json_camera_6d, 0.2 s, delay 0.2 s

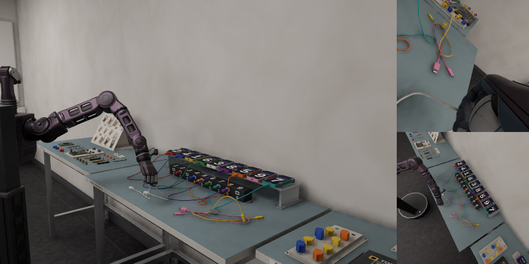R -202 239 1449, -1 99 17, 54 15 -83, 0, tips 15 33 91, 16 43 92, 6 37 53, -8 36 47, -18 35 43. Base. Camera 569, 1 -99 -17
{"arm": {"position": [-0.202, 0.239, 1.449], "rotation": [0.839, -0.084, 0.538, 0.544, 0.148, -0.826], "gripper": 0.000, "thumb": [0.015, 0.033, 0.091], "index": [0.016, 0.043, 0.092], "middle": [0.006, 0.037, 0.053], "ring": [-0.008, 0.036, 0.047], "little": [-0.018, 0.035, 0.043]}, "base": [0.000, 0.000, 0.000]}

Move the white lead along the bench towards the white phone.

{"arm": {"position": [-0.189, 0.298, 1.437], "rotation": [0.839, -0.086, 0.538, 0.545, 0.146, -0.826], "gripper": 0.000, "thumb": [0.017, 0.049, 0.081], "index": [0.019, 0.029, 0.081], "middle": [0.006, 0.037, 0.053], "ring": [-0.009, 0.035, 0.047], "little": [-0.018, 0.034, 0.044]}, "base": [0.000, 0.000, 0.000]}
